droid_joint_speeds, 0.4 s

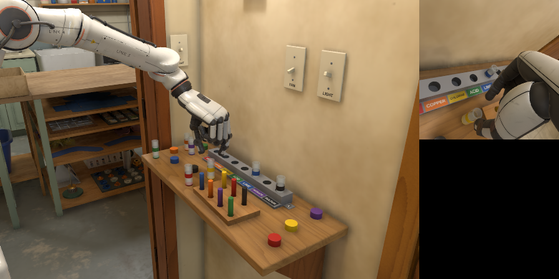R joints -8 36 78 -59 65 68, 778 -15 104, 1 -1 -100, 55 -84 1, 23, tips 21 35 177, 22 98 178, 9 61 105, -14 57 94, -30 55 85. Torso joints 483. Camera 161 -786 528, 58 73 -37, 78 -62 -1

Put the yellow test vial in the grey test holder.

[-0.01, 0.00, 0.03, -0.01, -0.02, 0.04, 0.83, 0.000, 0.000, 0.000, 0.000, 0.000, 0.000, 0.000, 0.000, 0.000, 0.000, 0.000, 0.000, 0.000, 0.000, 0.000, 0.000]
